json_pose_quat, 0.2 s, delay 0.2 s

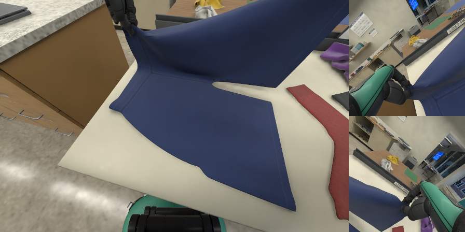R 527 -284 1045, 24 -5 -97, 94 -23 25, 0, tips 17 34 125, 21 48 125, 8 49 125, -12 47 122, -28 49 109. L 626 117 932, 25 -6 -97, -94 23 -25, 1, tips 16 -34 125, 21 -50 126, 6 -50 126, -13 -47 122, -28 -49 109. Base. Head 0 35. Camera 247 0 1072, 53 0 -85, 0 -100 0
{"right": {"position": [0.527, -0.284, 1.045], "rotation": [0.098, 0.779, 0.614, 0.080], "gripper": 0.000, "thumb": [0.017, 0.034, 0.125], "index": [0.021, 0.048, 0.125], "middle": [0.008, 0.049, 0.125], "ring": [-0.012, 0.047, 0.122], "little": [-0.028, 0.049, 0.109]}, "left": {"position": [0.626, 0.117, 0.932], "rotation": [0.078, -0.614, 0.779, -0.101], "gripper": 0.001, "thumb": [0.016, -0.034, 0.125], "index": [0.021, -0.050, 0.126], "middle": [0.006, -0.050, 0.126], "ring": [-0.013, -0.047, 0.122], "little": [-0.028, -0.049, 0.109]}, "base": [0.000, 0.000, 0.000], "head": [0.000, 0.619]}

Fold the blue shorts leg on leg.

{"right": {"rotation": [0.098, 0.779, 0.614, 0.081], "thumb": [0.020, 0.074, 0.105], "index": [0.018, 0.027, 0.114], "middle": [0.005, 0.039, 0.120]}, "left": {"gripper": 0.000, "thumb": [0.020, -0.075, 0.104], "index": [0.018, -0.027, 0.114], "middle": [0.005, -0.038, 0.119], "ring": [-0.012, -0.048, 0.122], "little": [-0.027, -0.048, 0.109]}}
